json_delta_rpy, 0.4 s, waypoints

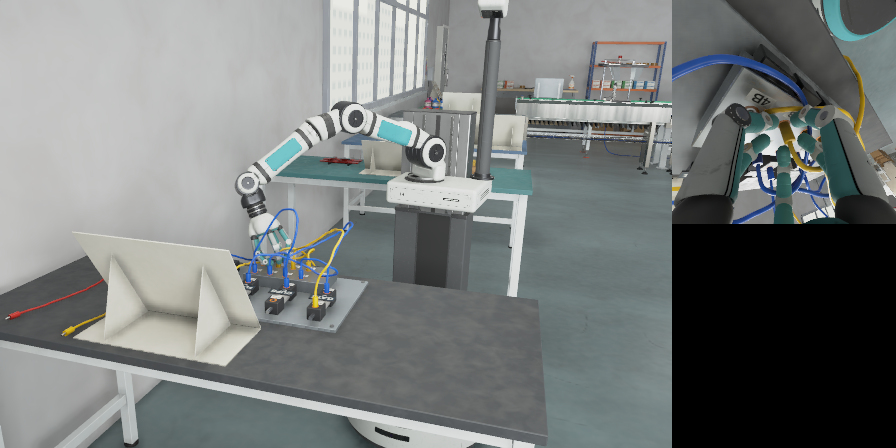R 638 -285 888, 5 44 -90, 7 90 44, 34, tips 0 -24 144, 25 -8 146, 16 20 145, -16 21 146, -25 -8 146. Base. Camera 2039 598 1499, -86 -42 -29, -44 90 1

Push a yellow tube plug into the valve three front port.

{"arm": {"position": {"x": -0.9, "y": 1.4, "z": 1.5}, "rotation": {"roll": -0.5, "pitch": 0.3, "yaw": 0.0}, "grip": 0.33, "thumb": {"thumb_x": 0.0, "thumb_y": -11.5, "thumb_z": 3.6}, "index": {"index_x": 4.7, "index_y": -1.6, "index_z": 1.3}, "middle": {"middle_x": 5.0, "middle_y": 8.8, "middle_z": 1.4}, "ring": {"ring_x": -3.0, "ring_y": 4.0, "ring_z": 1.0}, "little": {"little_x": -3.7, "little_y": -1.7, "little_z": 0.6}}, "base": {"forward": 0.0, "left": -0.4, "turn_left": 0.0}}
